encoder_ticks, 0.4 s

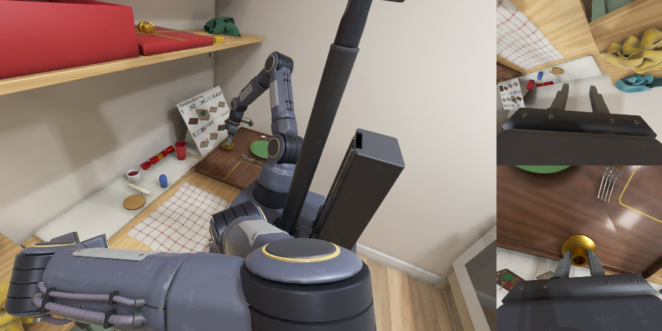R joints 43 34 2 93 -11 36 -58, 427 -490 831, 16 7 -98, -40 92 0, 32. L joints -43 -32 -72 122 -8 41 -69, 345 373 1010, 58 -38 -72, 54 84 0, 40. Torso joints 510. Base. Camera -40 505 1472, 26 -77 -58, -91 -39 11
2534,2431,2072,3106,1920,2460,1385,32,1562,1685,1226,3430,1953,2517,1264,40,510,0,0,2048

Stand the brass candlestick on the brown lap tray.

2541,2464,2070,3106,1916,2427,1378,28,1562,1685,1225,3430,1953,2517,1264,40,510,0,0,2048
